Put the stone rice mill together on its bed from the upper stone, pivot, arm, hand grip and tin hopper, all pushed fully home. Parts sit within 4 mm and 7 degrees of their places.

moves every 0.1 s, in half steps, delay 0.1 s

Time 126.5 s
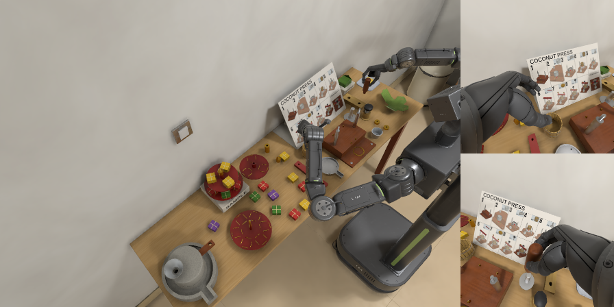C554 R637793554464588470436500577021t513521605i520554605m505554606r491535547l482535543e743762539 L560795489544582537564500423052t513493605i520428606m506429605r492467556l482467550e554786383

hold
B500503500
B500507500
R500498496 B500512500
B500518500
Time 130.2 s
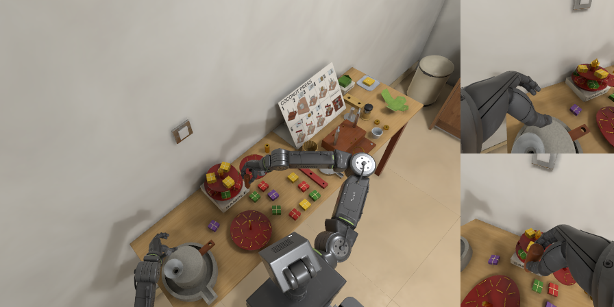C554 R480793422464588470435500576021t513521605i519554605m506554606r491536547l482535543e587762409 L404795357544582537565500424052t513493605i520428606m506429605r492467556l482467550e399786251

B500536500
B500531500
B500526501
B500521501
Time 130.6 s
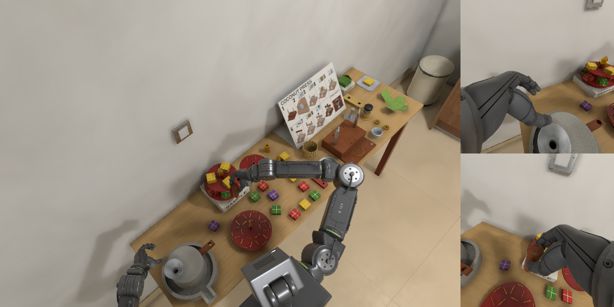C554 R469793413464588470435500576021t513521605i519554605m506554606r491536547l482535543e576762400 L393796348544582537565500424052t513493605i520428606m506429605r492467556l482467550e389786242

B500517500
B500512500
B500506500
hold
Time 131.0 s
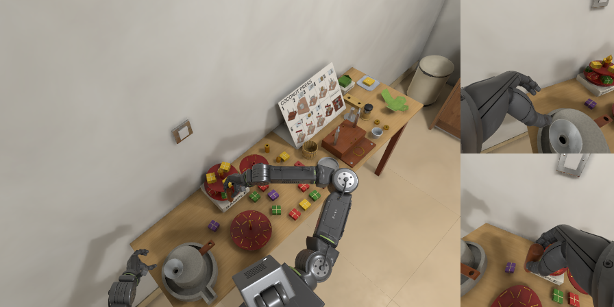C554 R465793410464588470435500576021t513521605i519554605m506554606r491536547l482535543e572762397 L388796344544582537565500424052t513493605i520428606m506429605r492467556l482467550e384786239

hold
hold
hold
hold
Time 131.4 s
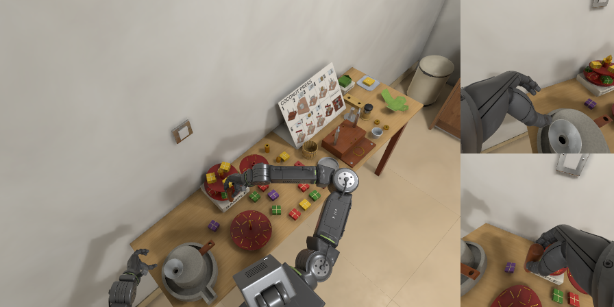C554 R466793410464588470435500576021t513521605i519554605m506554606r491536547l482535543e572762397 L389795345544582537565500424052t513493605i520428606m506429605r492467556l482467550e384786239

R494500490
R490504481
R478514465
R467526451500502500500
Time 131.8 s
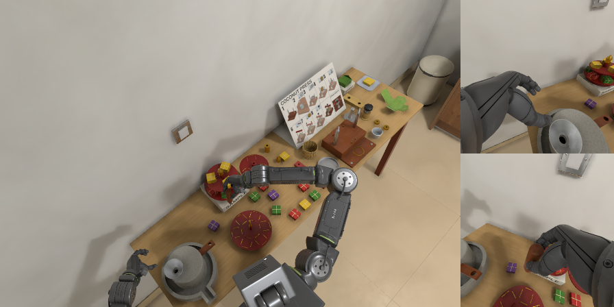C554 R463794407464588470435500576021t513521605i519554605m506554606r491536547l482535543e570761397 L389795345544582537565500424052t513493605i520428606m506429605r492467556l482467550e384786239

R455544435
R448556427500504500500
R447566422e425490521
R447570422500502500500
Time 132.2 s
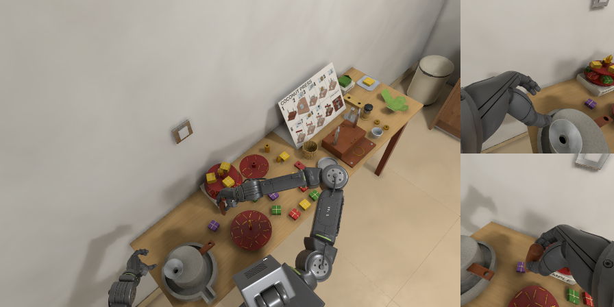C554 R454803395464589471436500577021t513521605i519554605m506554606r491536547l482535543e560760401 L389795345544582537565500424052t513493605i520428606m506429605r492467556l482467550e384786239

R448566423500502500500
R449558425500502500500
R452544429500502500500
R455532435500502500500
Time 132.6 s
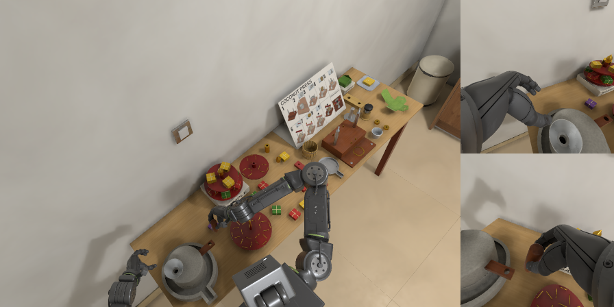C554 R445815382464589471437500578021t513521605i519554605m506554606r491536547l482535543e544761404 L389796345544582537565500424052t513493605i520428606m506429605r492467556l482467550e384786239

R465524447e427502502
R474518459
R485512474
R493508487
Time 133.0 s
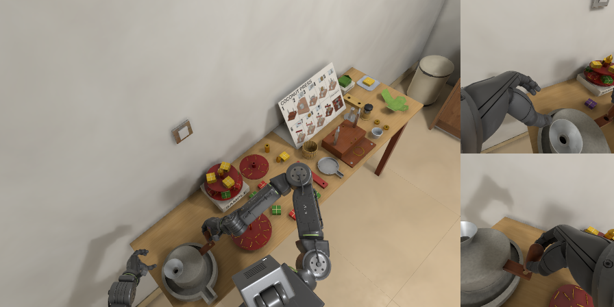C554 R439818374464589471438500578021t513521605i519554605m506554606r491536547l482535543e533762405 L389796344544582537565500424052t513493605i520428606m506429605r492467556l482467550e384786239

R498504495
hold
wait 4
R504498500
hold
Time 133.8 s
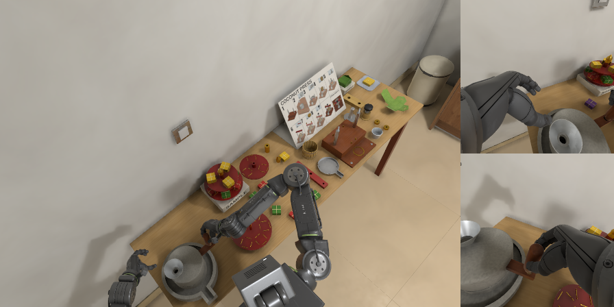C554 R438819373464589471438500578021t513521605i519554605m506554606r491536547l482535543e532762405 L389795345544582537565500424052t513493605i520428606m506429605r492467556l482467550e384786239

R504498500
hold
hold
hold
R503500499504500500500
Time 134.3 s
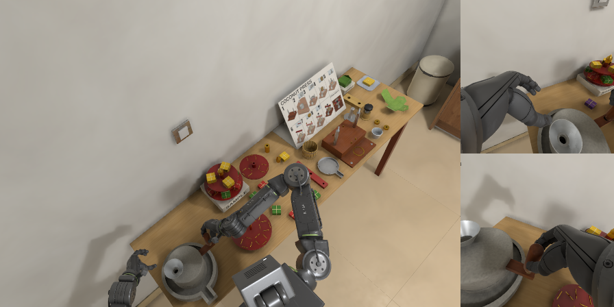C554 R439819373464589471438500578021t513521605i519554605m506554606r491536547l482535543e533762405 L389795345544582537565500424052t513493605i520428606m506429605r492467556l482467550e384786239

R503504499512500499500
R501508498513500500500i500493498m499491496
R500510500
R501512498
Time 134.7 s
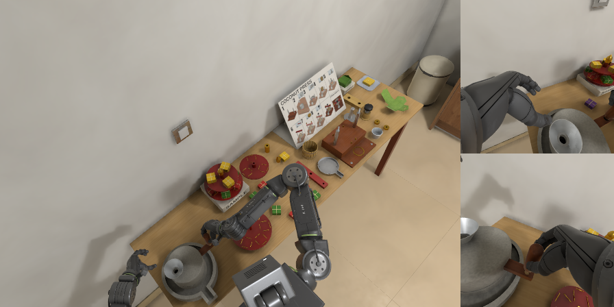C554 R438820373464590477438495578021t513521605i520554605m505554606r491536547l482535543e531762405 L389796345544582537565500424052t513493605i520428606m506429605r492467556l482467550e384786239

R503512499
R503510499
R503510499
R503510499
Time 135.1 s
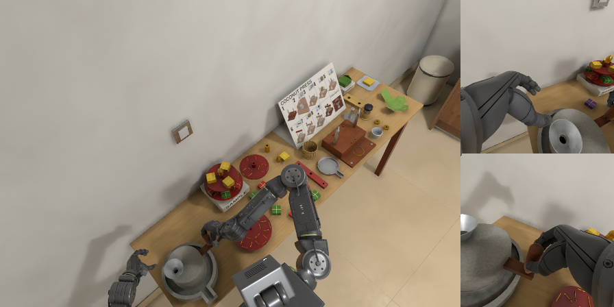C554 R438823373464590477438495578021t513521605i520554605m505554606r491536547l482535543e530764405 L389795345544582537565500424052t513493605i520428606m506429605r492467556l482467550e384786239

R503510499
R503510499
R501510498
R501510498
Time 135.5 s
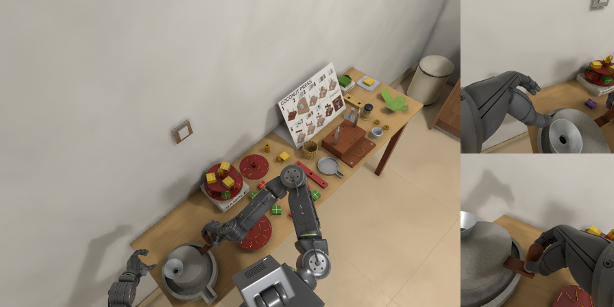C554 R438825373464590477438495578021t513521605i520554605m505554606r491536547l482535543e530766405 L389795345544582537565500424052t513493605i520428606m506429605r492467556l482467550e384786239

R501510498
R503510499
R503510499
R503508499
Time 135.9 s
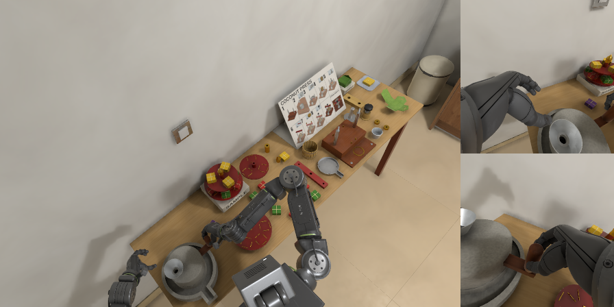C554 R438826373464590477438495578021t513521605i520554605m505554606r491536547l482535543e529767405 L389795345544582537565500424052t513493605i520428606m506429605r492467556l482467550e384786239

R503498499
hold
hold
hold
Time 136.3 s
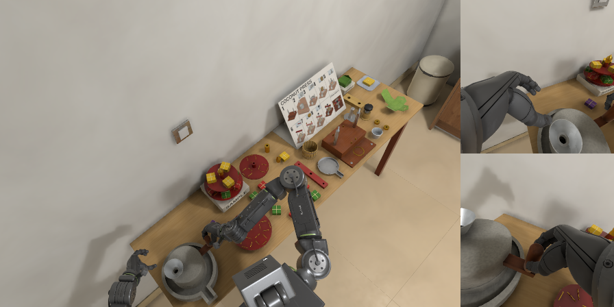C554 R438826373464590477438495578021t513521605i520554605m505554605r491536547l482535543e530767405 L389796345544582537565500424052t513493605i520428606m506429605r492467556l482467550e384786239

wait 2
Rt500511498i499495499m500494498
Rt500503500i500499500m500498500
Rt500499500i500501500m500501500
Rt500499500i500501500m500501500
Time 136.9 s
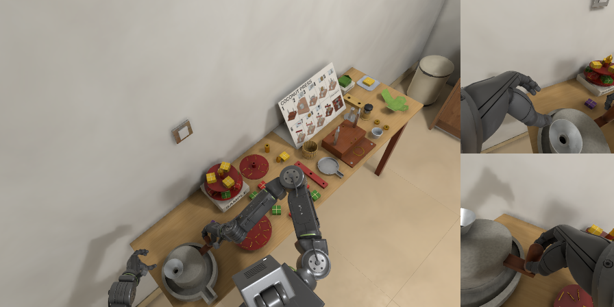C554 R438826373464590477438495578024t513519605i520555605m505555606r491536547l482535543e530767405 L389795345544582537565500424052t513493605i520428606m506429605r492467556l482467550e384786239

Rt500499500i500502500m500502500
Rt500498500i500503500m500503500
Rt500495499i500506500m500508499r500500501l500500501
Rt500491499i500510500m500511499r500499503l500499503
Rt500494500i500509500l500498505
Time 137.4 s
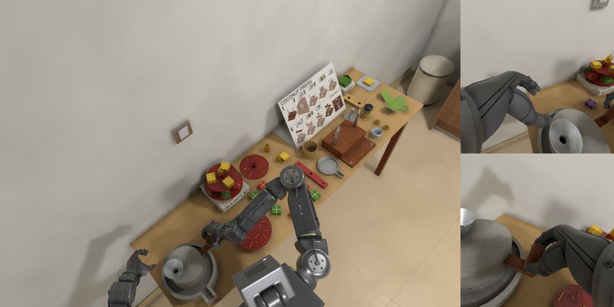C554 R438826373464590477438495578033t513516605i520560605m505561605r491536547l482535543e530767405 L389795345544582537565500424052t513493605i520428606m506429605r492467556l482467550e384786239

Rm500505500r500499505l500499503
hold
Rr500500503l501500501
hold
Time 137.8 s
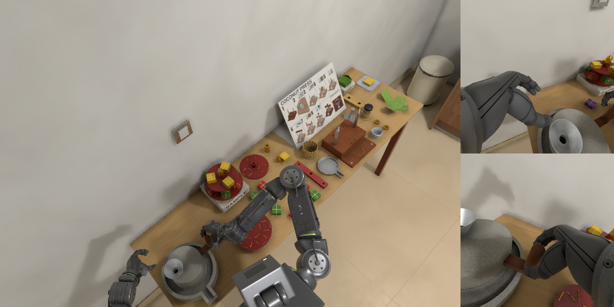C554 R438826373464590477438495578045t513511605i520567605m505568605r492535553l482533547e530767405 L389795345544582537565500424052t513493605i520428606m506429605r492467556l482467550e384786239

R502498501r500500502l500500501
R502496501l500500501
R504490502l500500501
R508480502r500499501l500500501
R512468504l500500501
